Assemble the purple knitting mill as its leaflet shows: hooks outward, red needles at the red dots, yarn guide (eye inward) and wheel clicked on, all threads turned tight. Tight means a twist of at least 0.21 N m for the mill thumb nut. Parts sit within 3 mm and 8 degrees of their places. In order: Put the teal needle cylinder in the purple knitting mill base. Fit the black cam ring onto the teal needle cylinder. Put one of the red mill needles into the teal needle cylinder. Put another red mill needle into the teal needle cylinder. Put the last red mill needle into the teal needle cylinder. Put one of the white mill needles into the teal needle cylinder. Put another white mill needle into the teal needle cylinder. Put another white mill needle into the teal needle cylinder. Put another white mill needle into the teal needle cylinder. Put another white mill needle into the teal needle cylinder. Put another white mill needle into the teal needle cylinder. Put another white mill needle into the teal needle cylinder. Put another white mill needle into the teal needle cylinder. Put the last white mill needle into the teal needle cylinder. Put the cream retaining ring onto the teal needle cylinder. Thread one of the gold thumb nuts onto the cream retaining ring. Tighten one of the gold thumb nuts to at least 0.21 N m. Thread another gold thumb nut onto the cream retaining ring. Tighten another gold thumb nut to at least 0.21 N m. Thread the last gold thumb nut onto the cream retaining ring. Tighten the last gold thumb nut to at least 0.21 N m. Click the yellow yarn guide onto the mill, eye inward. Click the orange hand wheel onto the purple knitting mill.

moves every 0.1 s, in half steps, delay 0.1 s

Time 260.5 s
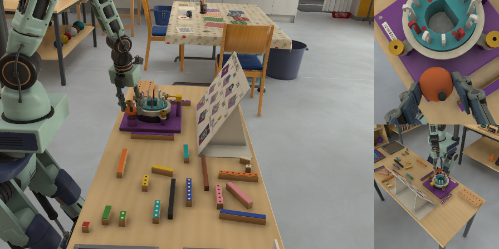C528 R454649566509596526595500468054e420507510

R500508498
R500514498498500500500
hold
hold
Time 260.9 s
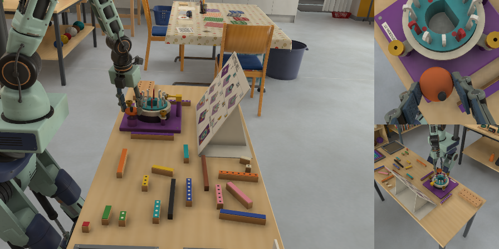C528 R454649566509596526595500468054e420507511

R500504496
R498496496
R498492498
R500494500
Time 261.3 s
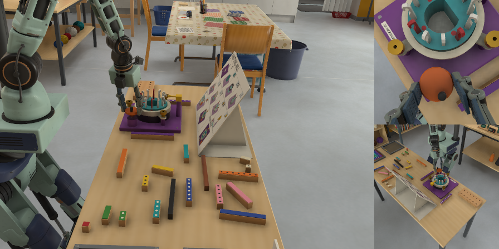C528 R454648565509596526595500468054e419507510

hold
hold
R500502500
R500504500
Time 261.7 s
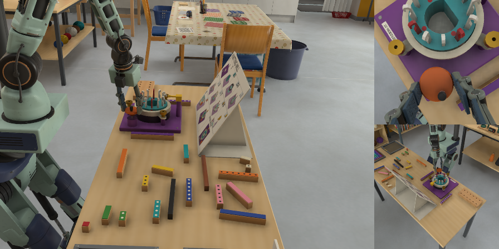C528 R454648566509596526595500468054e419507510

R500506500
R500506500
hold
R498502502
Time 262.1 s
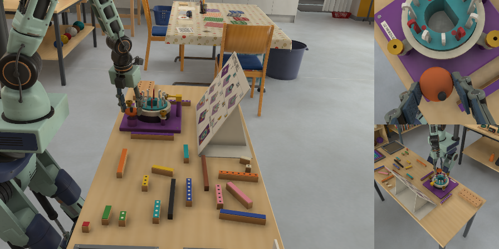C528 R454649566509596526595500468054e420508511

R498500500
R500500498
hold
R502502498
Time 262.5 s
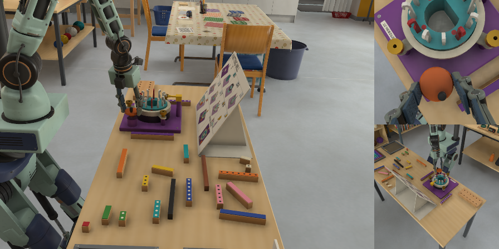C528 R454649566509596526595500468054e420508511

R502502500
R502502502
R502504502
R500506500
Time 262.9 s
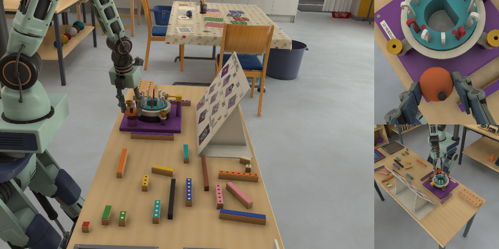C528 R454650566509596526595500468054e421508511

hold
hold
hold
R500506500
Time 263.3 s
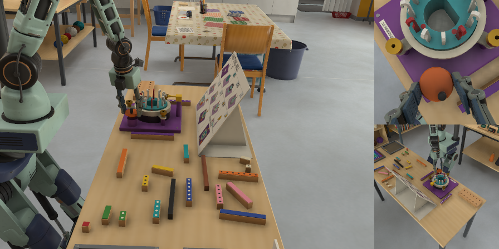C528 R454651566509596526595500468054e421508511

R500512500
R500520500
R500526500500500500500
hold
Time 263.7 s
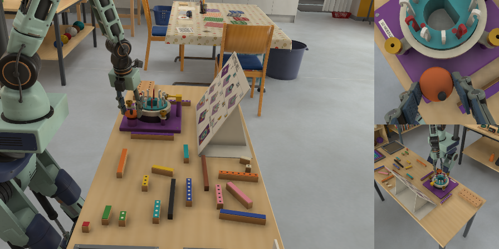C528 R454652566510596527595500468054e423509512

hold
R502512500
R500502500
R500498500
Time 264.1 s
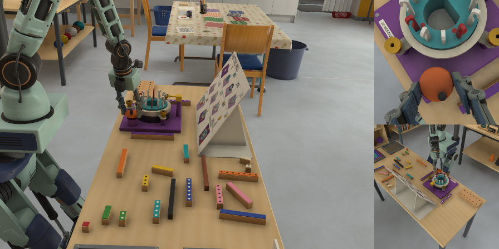C528 R454652566509596526595500468054e422509511

R502494500
hold
hold
R502494500500500500514
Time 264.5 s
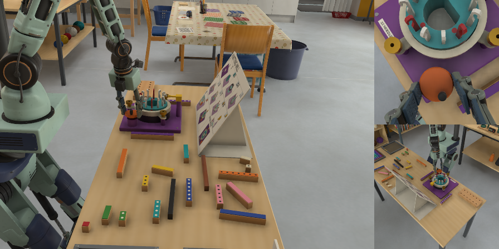C528 R454652566509596526595500468054e422509512

hold
hold
hold
hold
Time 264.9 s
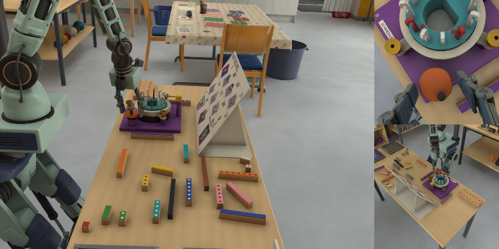C528 R455651566509596526595499468068e421508512

Re495498507
Re488498515
Re486496516
Re486496516
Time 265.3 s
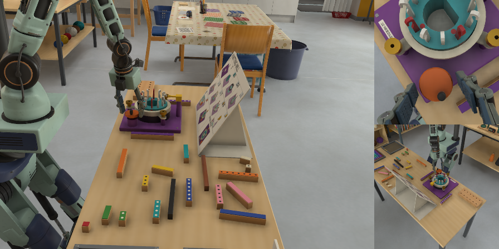C528 R454651566509596526595500468068e420508514

Re488498519
Re486498518
R500484500
R500464500
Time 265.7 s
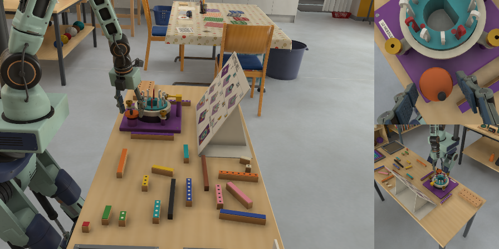C528 R454649566509596526595500468068e416507517

R498436498
R496418498498500500500
R487408490490500503500
R478410479481500508500
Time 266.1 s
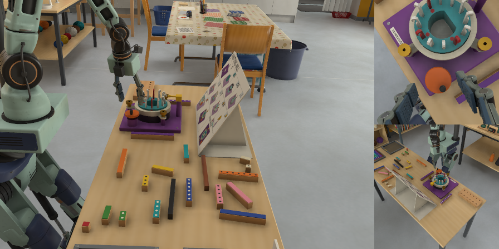C528 R453633565509597523595499468068e400502510

R471414470475500509500
R466422464471500511500
R470440468475500509500
R479458477481500506500
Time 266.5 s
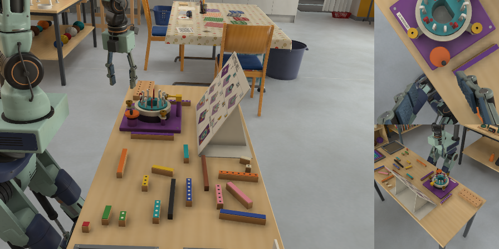C528 R446616558503600506595499468068e390500504

R490478487487500505500
R497492496
hold
hold
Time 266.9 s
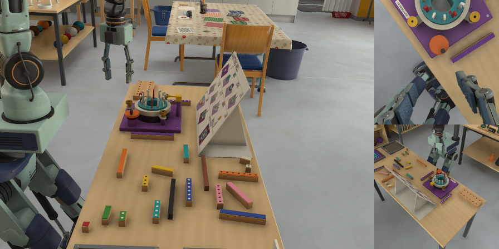C528 R445614556501600500595499468068e389500503

hold
hold
hold
hold
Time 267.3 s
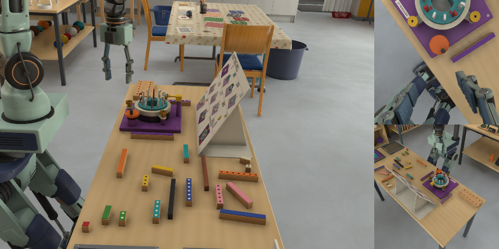C528 R445614556501600500595499468068e389500504

hold
hold
hold
hold
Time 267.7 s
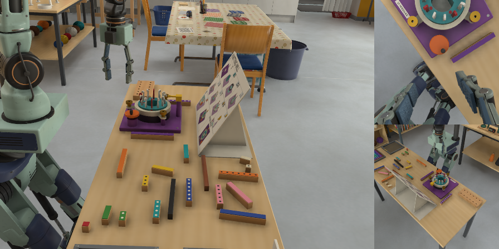C528 R445614556501600500595499468068e389500504

done
